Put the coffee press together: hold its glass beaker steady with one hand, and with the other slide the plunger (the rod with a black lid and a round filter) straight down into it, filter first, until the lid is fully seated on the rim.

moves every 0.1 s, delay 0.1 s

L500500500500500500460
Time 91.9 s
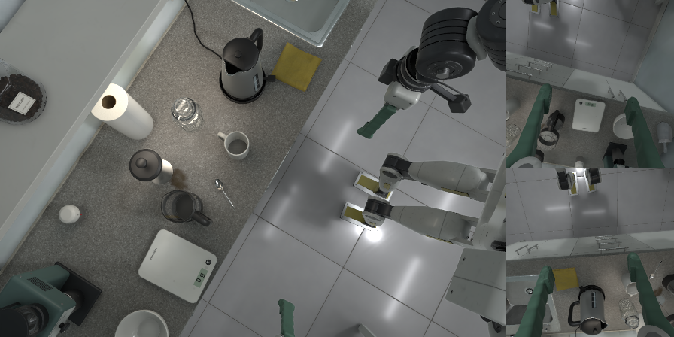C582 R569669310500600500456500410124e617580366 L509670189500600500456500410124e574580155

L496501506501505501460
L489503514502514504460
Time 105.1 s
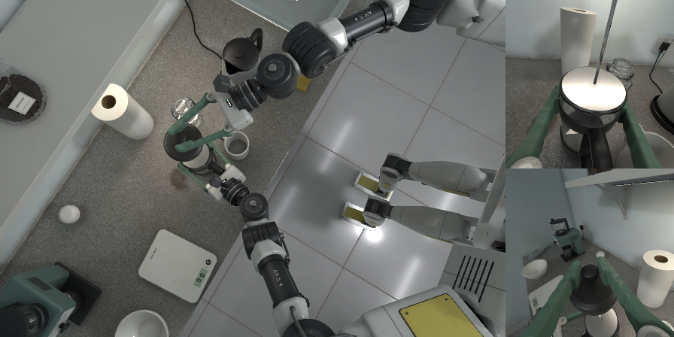C582 R457670290415526455453500588024e589653364 L457724295432534565569500572088e525647188

R499508500
R499504500
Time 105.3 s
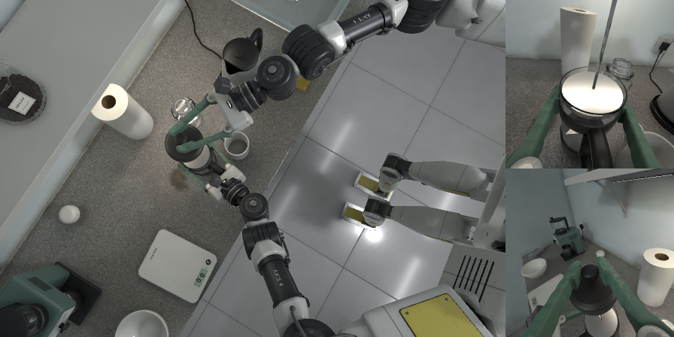C582 R457672290415526455453500588024e589654364 L457724295432534565569500572088e525647188

hold
hold
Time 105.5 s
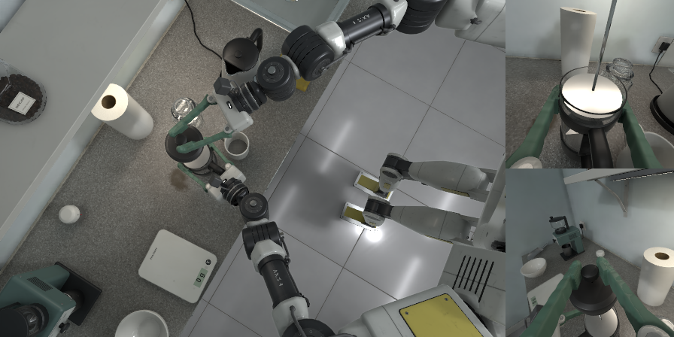C582 R457672290415526455453500588024e589654364 L457724295432534565569500572088e525647188

R500508501
R500517501
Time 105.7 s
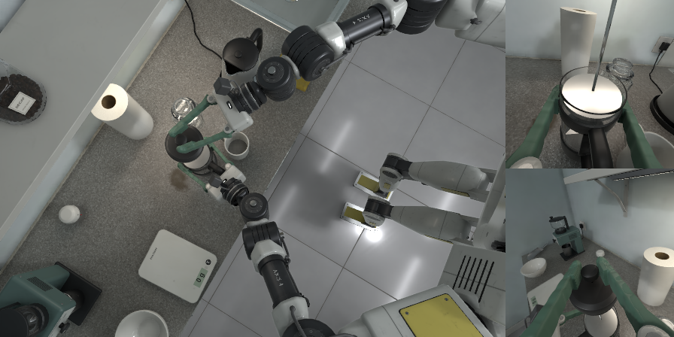C582 R457673290415526455453500588024e589655364 L457724295432534565569500572088e525647188

R500526501
R499530501
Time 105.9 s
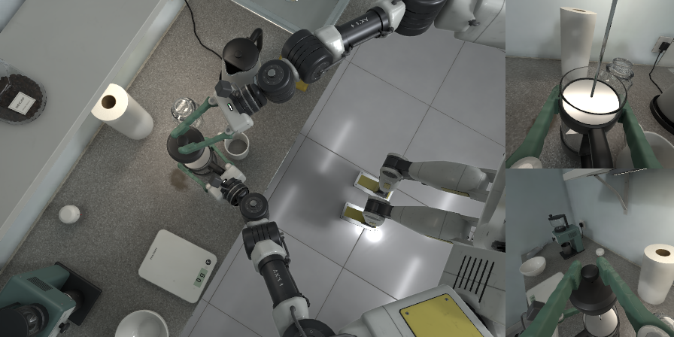C582 R457678290415525455453500588024e589658364 L457724295432534565569500572088e525647188

R499534501
R499535501
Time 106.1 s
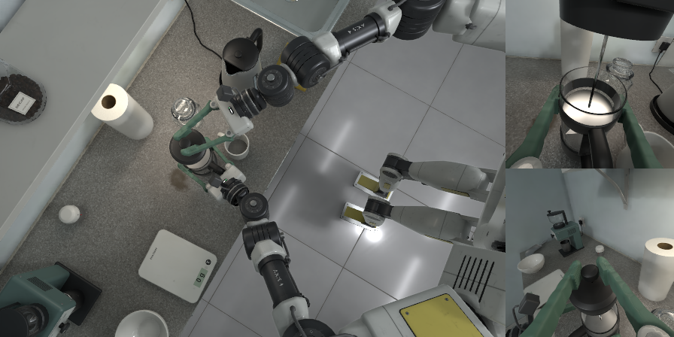C582 R457685290415525455453500588024e590662363 L457724295432534565569500572088e525647188

R499533501
R499529501
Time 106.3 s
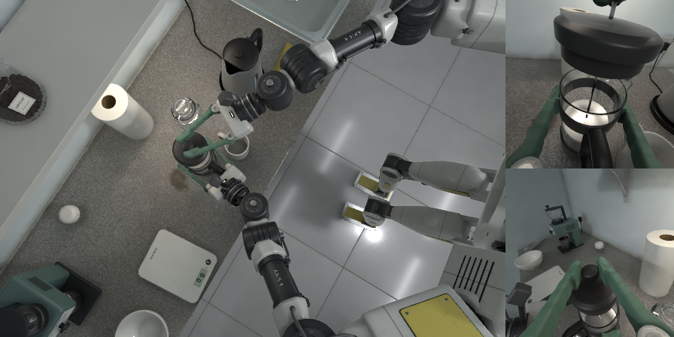C582 R457692290415526455453500588024e590666362 L457724295432534565569500572088e525647188

R499525501
R500521501
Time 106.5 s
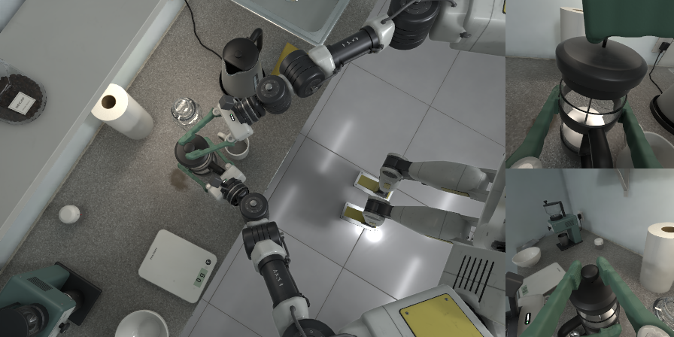C582 R457697290415526455453500588024e591668361 L457724295432534565569500572088e525647188

R500517501
R499515501
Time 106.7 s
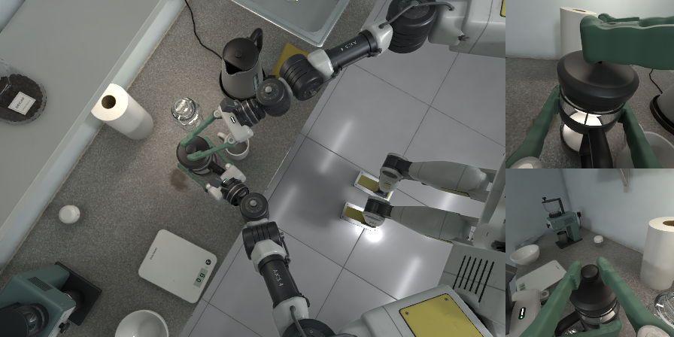C582 R457700291415525455453500588024e591670361 L457724295432534565569500572088e525647188

R499512500
R499508500
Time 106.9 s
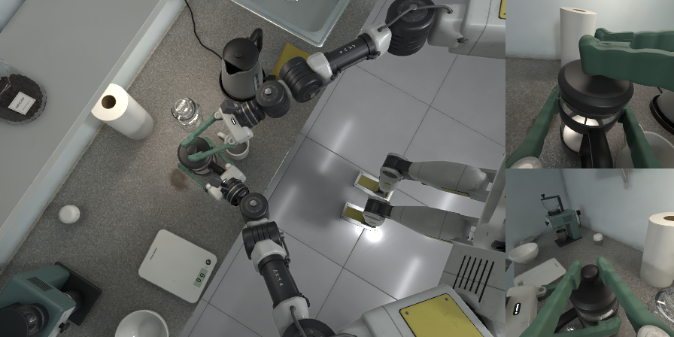C582 R457703291415525455453500588024e591672359 L457724295432534565569500572088e525647188

R500506501
hold
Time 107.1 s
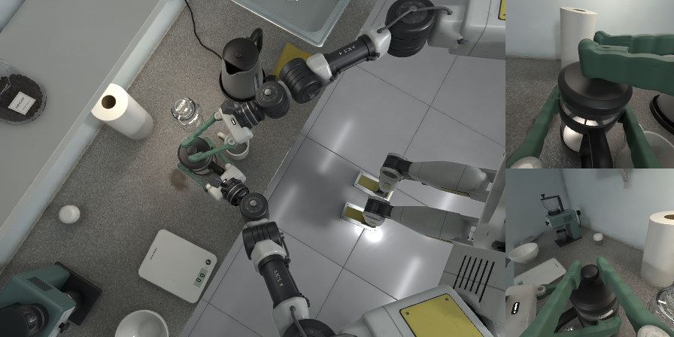C582 R457703291415525455453500588024e591672359 L457724295432534565569500572088e525647188

hold
R499504501
R499503501501500499536
R499502501
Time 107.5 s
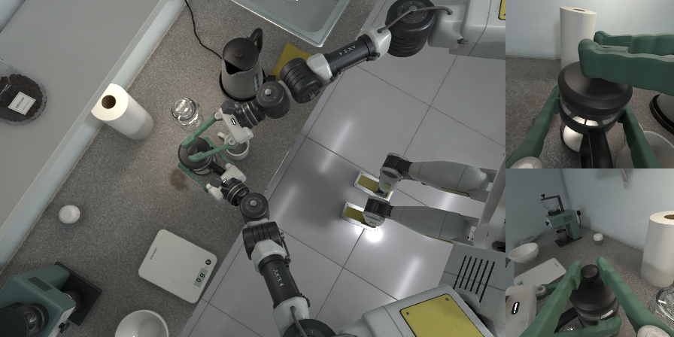C582 R457703291415525455453500588024e591672359 L457724295432534565569500572088e525647188

R499501501
R499499500
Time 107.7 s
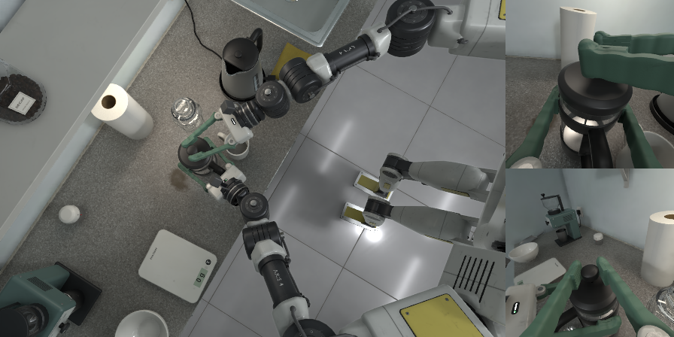C582 R457703291415526455453500588027e591672359 L457724295432534565569500572088e525647188

R501497500
R507494503
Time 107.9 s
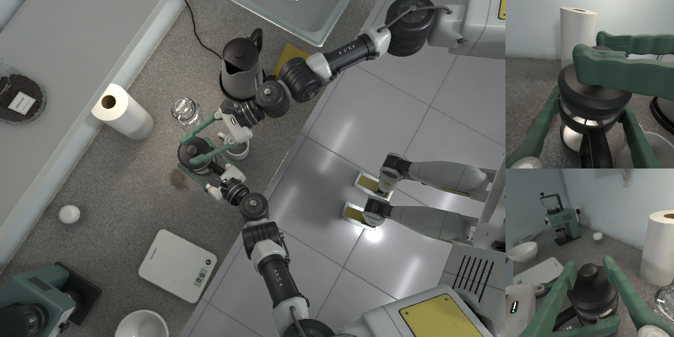C582 R457703291415526455453500588058e591671360 L457724295432534565569500572088e525647188

R515489508
R525485515
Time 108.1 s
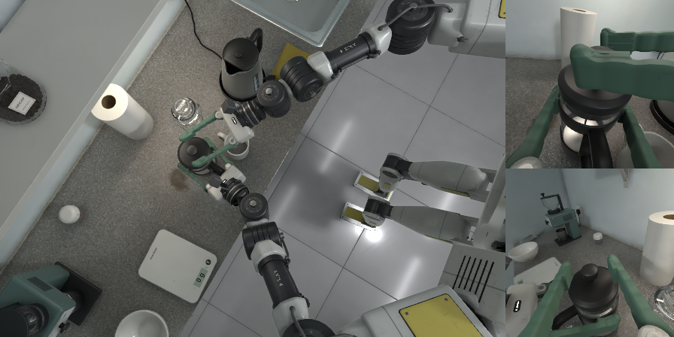C582 R458702291415526455453500588060e592671362 L457724295432534565569500572088e525647188

R533483519
R532484518 L499498497
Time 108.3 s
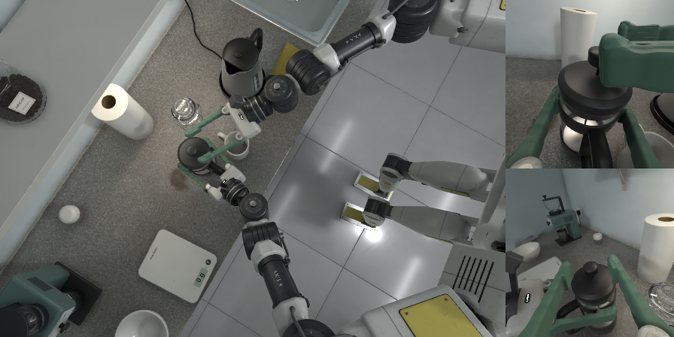C582 R464699294415526455454500589060e594671371 L457724295432534565569500572088e525647188

R527487514 L497493492
R517492508 L493489482
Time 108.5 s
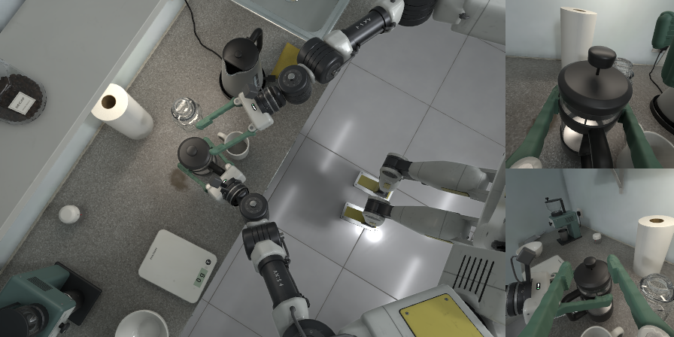C582 R471695298414526455454500589060e598670381 L457724294432534565569500572088e525647187

R507496503 L490486471
L490491465
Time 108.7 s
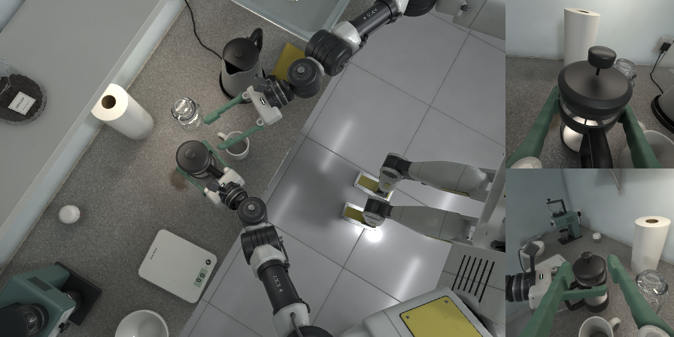C582 R475693301415526455453500589060e600670386 L455723291432535565569500572088e526645184

L489495463
L489498463
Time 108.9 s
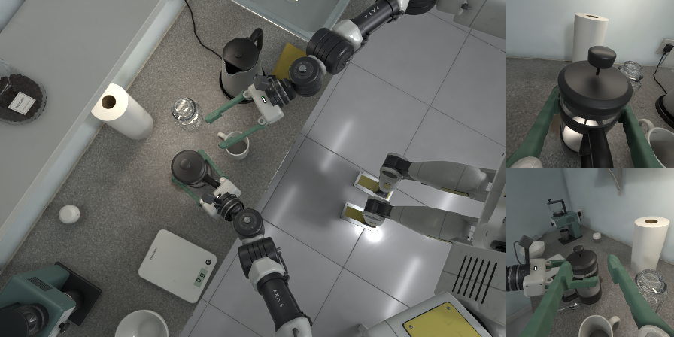C582 R476693301415526455453500588060e600670386 L453721281432535565569500572088e529643175

L489500464
L491502469
